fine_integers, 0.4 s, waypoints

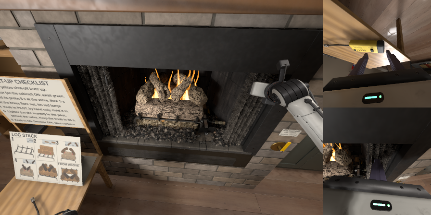R 736 -364 1007, 83 -22 -51, -26 -97 0, 0. L 181 493 525, -30 57 -77, -68 -69 -25, 70. Base. Head 6 40. Camera 155 8 1367, 76 7 -64, 10 -100 0
73633,-36375,100705,25944,-3363,14861,0,18114,49256,52507,-24301,8849,6910,6972,0,0,0,971,6990

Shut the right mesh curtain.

74046,-30306,100705,26029,-3246,15005,46,23284,47750,59507,-25297,7672,4761,6972,-48,2,-3,966,6987
